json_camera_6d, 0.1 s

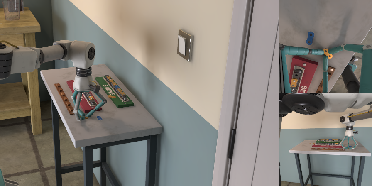R -215 115 1651, -3 91 41, -98 6 -21, 13, tips 0 -12 168, 13 8 168, -10 6 168. Base. Camera 756, 3 -91 -40
{"arm": {"position": [-0.215, 0.115, 1.651], "rotation": [0.213, 0.402, -0.891, -0.977, 0.061, -0.206], "gripper": 0.013, "thumb": [0.000, -0.012, 0.168], "index": [0.013, 0.008, 0.168], "middle": [-0.010, 0.006, 0.168]}, "base": [0.000, 0.000, 0.000]}

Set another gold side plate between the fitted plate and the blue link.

{"arm": {"position": [-0.216, 0.111, 1.650], "rotation": [0.204, 0.403, -0.892, -0.979, 0.056, -0.198], "gripper": 0.000, "thumb": [0.000, -0.012, 0.167], "index": [0.009, 0.005, 0.166], "middle": [-0.009, 0.005, 0.167]}, "base": [0.000, 0.000, 0.000]}
